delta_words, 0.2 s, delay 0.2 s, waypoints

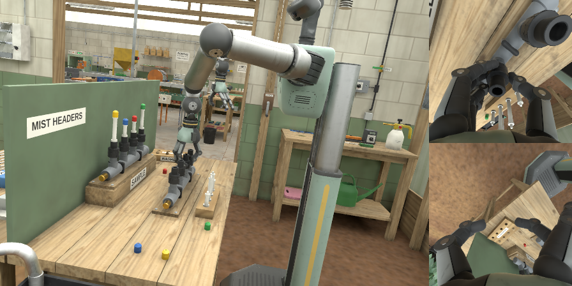R 38 200 1798, -1 100 0, 69 0 -72, 47, tips 0 -33 129, 23 103 129, 0 31 130, -23 103 129. L -69 371 1216, 1 100 -1, 90 -1 44, 31, tips 0 20 143, 23 -12 144, 0 -29 147, -23 -11 143. Base. Camera 483, 3 22 97, 99 -12 0

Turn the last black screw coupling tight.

R right 0 tipaway 0 close 1t500500500i500500500m500500500r500500500 L left 4 near 2 ccw 3 open 2t500501500i500499500m500499500r500499500 B500501500
